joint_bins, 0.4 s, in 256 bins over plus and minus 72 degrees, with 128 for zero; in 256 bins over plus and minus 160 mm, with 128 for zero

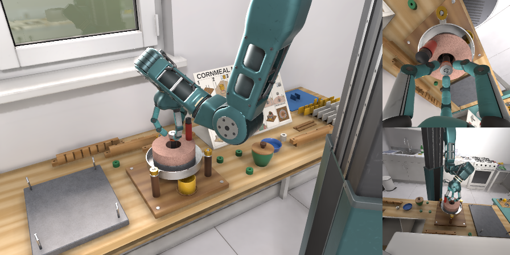R joints 27 7 108 -42 -108 -108, 342 -212 168, 0 0 -100, 42 91 0, 33, tips 0 -25 152, 21 12 152, -21 12 152. Torso joints 820. Base. Camera 140 552 633, 16 -85 -50, -98 -18 -2

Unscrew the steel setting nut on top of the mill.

128 128 128 128 128 129 43 128 131 128 125 126 128 130 126 128 128 128 128 128
